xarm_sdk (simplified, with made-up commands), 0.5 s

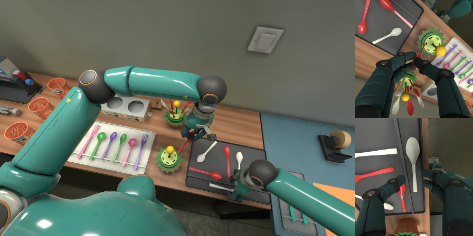R 277 -310 913, 0 2 -100, -100 1 0, 31, tips 0 -25 145, 12 23 147, -12 24 147. L 373 -105 1076, -6 6 -100, -56 82 8, 0, tips 0 6 144, 12 -4 146, -12 -3 146. Base. Camera 105 -93 1588, 54 10 -84, 25 -97 5
right.set_servo_cartesian([277.0, -310.3, 913.5, 179.8, 1.1, -90.5])
right.set_gripper_position(209)
right.move_thumb(0.0, -24.7, 145.4)
right.move_index(11.5, 23.2, 146.7)
right.move_middle(-11.5, 23.6, 146.7)
left.set_servo_cartesian([373.1, -105.1, 1076.2, 175.2, -0.5, -145.5])
left.set_gripper_position(0)
left.move_thumb(0.0, 6.2, 144.1)
left.move_index(11.5, -4.0, 146.2)
left.move_middle(-11.5, -3.3, 146.1)
base.move(0.0, 0.0, 0.0)

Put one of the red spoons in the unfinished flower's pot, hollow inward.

right.set_servo_cartesian([275.9, -310.4, 887.9, 179.8, 0.6, -90.4])
right.set_gripper_position(210)
right.move_thumb(0.0, -24.8, 145.4)
right.move_index(11.5, 23.3, 146.7)
right.move_middle(-11.5, 23.7, 146.6)
left.set_servo_cartesian([364.1, -101.2, 1061.7, 175.2, 0.9, -148.9])
left.move_thumb(0.0, -14.4, 131.5)
left.move_index(11.5, 15.6, 136.2)
left.move_middle(-11.5, 14.5, 136.2)
base.move(-0.1, 0.0, 0.0)
